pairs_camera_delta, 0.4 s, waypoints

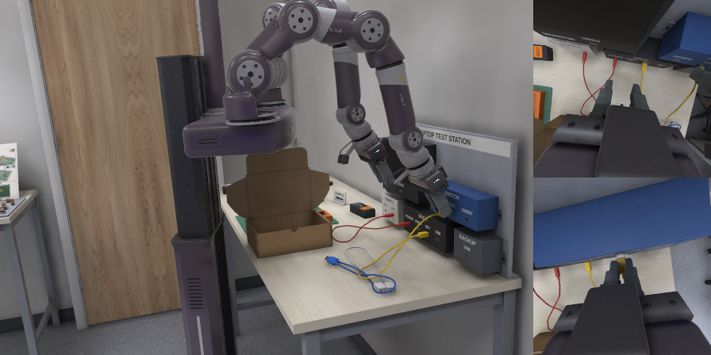R 455 84 1222, 52 80 30, 23 21 -95, 14. L 345 4 1372, 51 80 31, 24 21 -95, 34. Base. Camera 540, -7 -97 -22

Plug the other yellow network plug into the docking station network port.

R: position x=+10 y=+0 z=+3 rotation rx=+0.6 ry=+0.0 rz=-2.0 grip=-14 | L: position x=+0 y=+0 z=+0 rotation rx=+0.0 ry=+0.0 rz=+0.1 | base forward=+0 left=+0 turn_left=+0.0
